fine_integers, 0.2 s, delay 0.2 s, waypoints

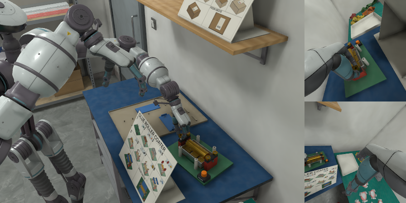R 637 -106 645, 0 0 -100, 100 0 0, 119, tips 21 -14 152, 30 130 154, 6 130 155. L 715 295 121, -1 -1 -100, -86 51 0, 8, tips 22 -37 154, 23 -77 155, 9 -55 79. Base. Camera 1058 -808 1118, -34 76 -56, 92 38 -6
63689,-10582,64512,-22183,-22170,-20,11900,2129,-1357,15191,2995,12957,15361,574,13025,15452,71459,29464,12070,15498,-27230,38,843,2177,-3701,15369,2350,-7666,15496,894,-5500,7887,0,0,0

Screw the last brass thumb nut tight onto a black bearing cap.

63684,-10575,64547,-22212,-22197,2,11900,2125,-1353,15192,2996,12954,15362,572,13023,15453,71471,29471,11544,15501,-27229,36,0,2250,-4754,15129,2473,-6698,15229,890,-5407,7922,-18,1,-5
